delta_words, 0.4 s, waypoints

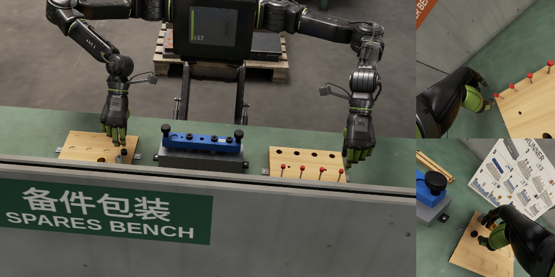R -226 991 1063, -1 100 0, -8 0 -100, 27, tips 15 26 124, 24 68 125, 6 68 126, -10 40 66, -21 39 59. L 427 924 929, 0 100 -1, 8 1 100, 20, tips 15 -22 125, 15 -72 125, 6 -43 75, -10 -40 66, -22 -39 60. Base. Camera 1869, 3 68 73, 100 -4 0

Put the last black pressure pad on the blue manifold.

R right 2 down 50 away 1 tipaway 0 close 1t500499500i500501500m500500500r500500500l500500500 L right 0 open 1t500500500i499499500m500500500r500500499l501500500 B500500500
